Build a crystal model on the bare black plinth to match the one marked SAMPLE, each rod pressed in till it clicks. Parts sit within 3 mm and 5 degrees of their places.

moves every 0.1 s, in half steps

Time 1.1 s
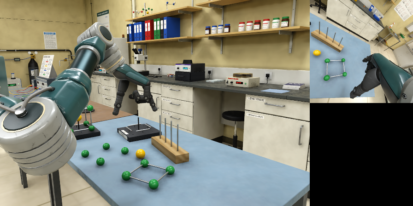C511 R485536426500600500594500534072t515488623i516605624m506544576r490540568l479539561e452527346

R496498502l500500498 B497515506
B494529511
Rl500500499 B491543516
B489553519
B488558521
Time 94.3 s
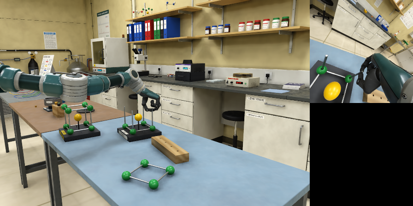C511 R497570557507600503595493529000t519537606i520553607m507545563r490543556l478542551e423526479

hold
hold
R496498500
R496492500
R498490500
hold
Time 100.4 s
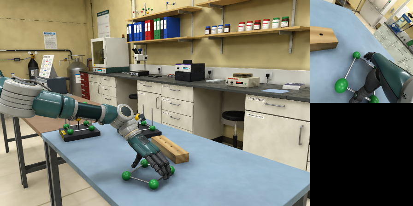C511 R495599451503600498584497446096t515472614i521619616m504620617r487621613l471617592e403525424

hold
Rt500498499i500499500l500501499
R496498500t501500500i500500499
Rt500501501i500500499
Ri500501500
Rt500503502i500498502m500495503r500494504l500495504
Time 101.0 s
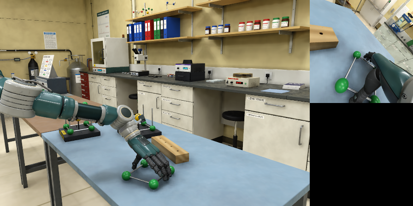C511 R495600451503600498584496446096t515474615i521619616m504620617r487620613l472616594e403526424

Rt500505503i500497503
Ri500495504m500495504l500495504
Rt500504502i500495503m500495503r500495503l500494504
Ri500493504m500495503r500495503l500492505
Rt500502501i500493504m500494503r500495503
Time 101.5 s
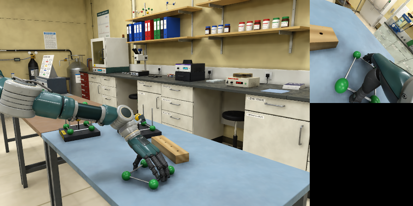C511 R495599451503600498584496446096t515480619i521612621m504611623r488611619l473602604e403525424

Rt500503501m500495502r500495503l500496503
Rt500501500i500499500m500495502r500495502l500495502
Rt500498499m500495502r500499500
R496498500t500502501i500495502m500501500r500498500l499504498
R496496500t499508503i500494503m500501500r500499500
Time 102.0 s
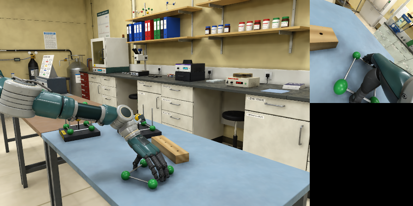C511 R494599451503600498584496446096t515479618i521610622m504608625r488608621l472599605e403525424

R498494500t500512504i500492503m500498499
R498494500t500511503i500491503m500497500
R498494500i500489503r500497501
R496492502t498507502i500489504m500496501
R496492502
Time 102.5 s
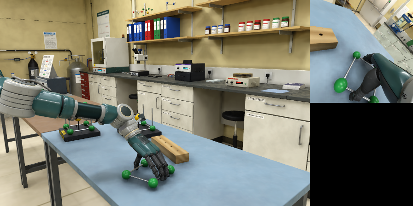C511 R495598451503600498584497446096t517483620i521611622m504609624r487610620l471602603e403525423

R498488500
R498482500
R496474502
R496468502
R498472500t497507501r501496501
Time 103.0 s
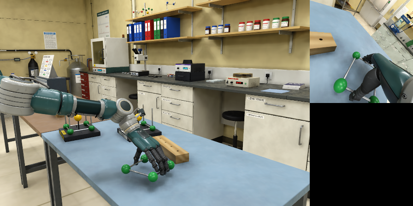C511 R495593451503600498584496446096t516483621i521611622m504608624r487610620l471602603e402524422

hold
hold
hold
hold
Rt497506502m500496501
R496496504
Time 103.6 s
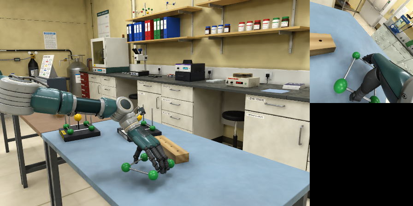C511 R495592451503600498584496446096t515483620i521610622m504608624r488609620l471602603e402523422

R494490517500496500500
R491482533502492500500
R489472551502486500500t499507501r500496501
R487466566500482500500
R484462578500480500500
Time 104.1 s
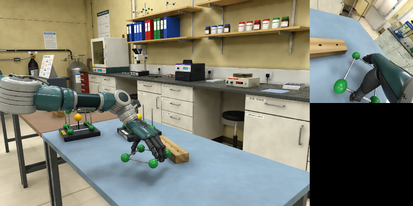C511 R492586464503600499590497456096t515482620i521610623m504608625r488609620l471602603e403523423

R485460584500480500500
R485460586500478500500
R485462586502478500500
R485460586502478500500
R483460586502478500500
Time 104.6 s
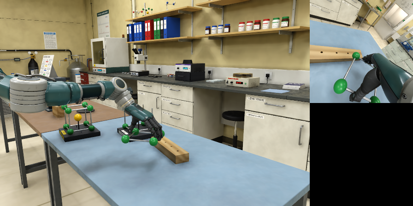C511 R489576487504600501597497475096t515482620i521610623m504608625r488609620l471602603e407523428

R483462588502478500500
R485464586500478500500
R485462586500478500500
R483462586502478500500t499506502i499491503e524492538
R483462586502476500500
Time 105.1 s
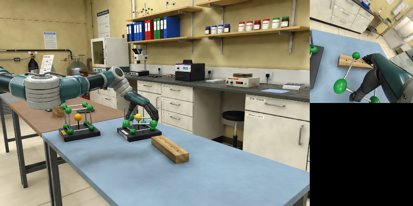C511 R485566510503600502600497496096t515482620i521610623m504608625r488609620l471602603e413523437

R485464586502476500500
R485466588502478500500
R485466588502478500500
R483468588500478500500
R483470588500478500500
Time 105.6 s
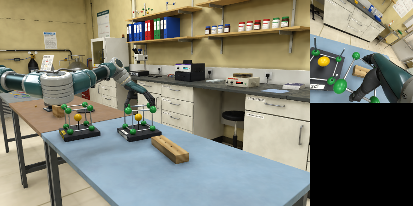C511 R481558532502600504599497515096t515482620i521610623m504608625r488609620l471602603e419522451

R483472590502476500500
R483474590502476500500
R481476588502478498500
R483482586502478498500
R486492574502480500500
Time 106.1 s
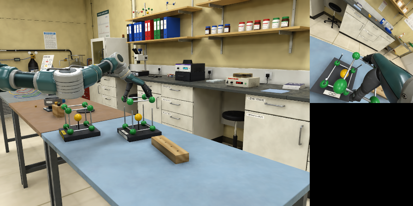C511 R477552558502600505592497538096t515482620i521610623m504608625r488609620l472602603e423520467

R488500562500484500500
R491510545500488498500
R491518531502492498500
R493526515502496500500
R496528504
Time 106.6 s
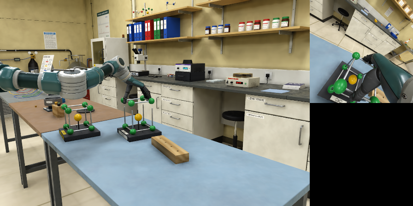C511 R476557567501600506589496546096t515482620i521610623m504608625r488609620l472602603e424522475

R496518502
hold
hold
hold
R498502500
R500506502502498500500
